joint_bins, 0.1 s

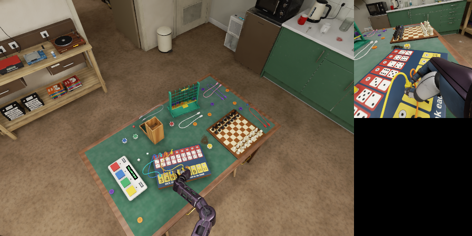R joints 40 74 -58 78 24 -64 159, 482 -611 80, 68 -25 -69, -42 -90 -9, 2, tips 13 28 104, 13 47 106, 5 38 53, -9 36 47, -18 35 43. Torso joints 604. Base. Camera 119 -195 1472, 42 -41 -81, -69 -72 0

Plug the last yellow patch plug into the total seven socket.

127 127 127 128 121 126 131 0 128 128 128 128 128 128 128 128 128 128 128 128 128 128 128 128 128 128 128
